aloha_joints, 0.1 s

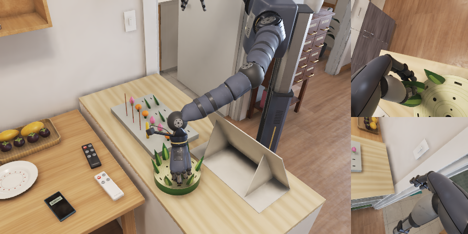R joints 145 56 -112 136 91 -78 78, 402 -181 455, 0 0 -100, 100 0 0, 96, tips 15 -12 123, 21 106 124, 4 106 125, -13 107 122, -28 104 102. L joints 67 70 -93 49 70 -65 76, 431 726 107, -15 -17 -97, 0 -98 18, 6, tips 16 -36 124, 24 -57 126, 6 -57 125, -10 -41 61, -21 -40 56. Torso joints 823. Base. Camera 411 1485 959, 4 -80 -60, -100 -6 2
[1.162, 1.223, -1.622, 0.858, 1.224, -1.134, 1.330, 0.06, 0.016, -0.036, 0.124, 0.024, -0.057, 0.126, 0.006, -0.057, 0.125, -0.010, -0.041, 0.061, -0.021, -0.040, 0.056, 2.522, 0.977, -1.958, 2.372, 1.596, -1.359, 1.360, 1.00, 0.015, -0.012, 0.123, 0.021, 0.106, 0.124, 0.004, 0.106, 0.125, -0.013, 0.107, 0.122, -0.028, 0.104, 0.102, 0.823, 0.000, 0.000, 0.000]

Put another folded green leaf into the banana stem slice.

[1.150, 1.260, -1.618, 0.920, 1.214, -1.081, 1.342, 0.00, 0.017, -0.041, 0.123, 0.024, -0.055, 0.125, 0.006, -0.055, 0.125, -0.010, -0.041, 0.061, -0.021, -0.040, 0.056, 2.522, 0.977, -1.958, 2.373, 1.596, -1.359, 1.360, 1.00, 0.015, -0.012, 0.123, 0.021, 0.106, 0.124, 0.004, 0.106, 0.125, -0.013, 0.107, 0.122, -0.028, 0.104, 0.102, 0.823, 0.000, 0.000, 0.000]
